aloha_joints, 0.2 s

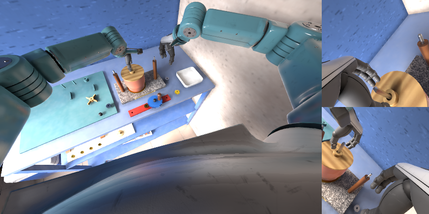R joints 82 45 -82 103 55 -66 49, 542 -173 258, 0 0 -100, 97 25 0, 45, tips 15 17 124, 24 77 125, 7 77 125. L joints 84 6 -95 61 52 -60 63, 624 15 194, 0 0 -100, -100 6 0, 46, tips 15 -16 124, 23 -77 125, 7 -77 126. Torso joints 408. Base. Camera 100 -18 625, 46 -13 -88, -27 -96 0
[1.472, 0.110, -1.656, 1.056, 0.909, -1.043, 1.104, 0.47, 0.015, -0.016, 0.124, 0.023, -0.077, 0.125, 0.007, -0.077, 0.126, 1.433, 0.785, -1.423, 1.805, 0.964, -1.152, 0.850, 0.47, 0.015, 0.017, 0.124, 0.024, 0.077, 0.125, 0.007, 0.077, 0.125, 0.408, 0.000, 0.000, 0.000]

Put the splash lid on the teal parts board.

[1.450, 0.104, -1.666, 1.062, 0.881, -1.036, 1.127, 0.41, 0.015, -0.020, 0.124, 0.023, -0.075, 0.125, 0.007, -0.074, 0.125, 1.433, 0.785, -1.423, 1.805, 0.964, -1.153, 0.850, 0.48, 0.015, 0.016, 0.124, 0.024, 0.078, 0.125, 0.007, 0.078, 0.125, 0.408, 0.000, 0.000, 0.000]
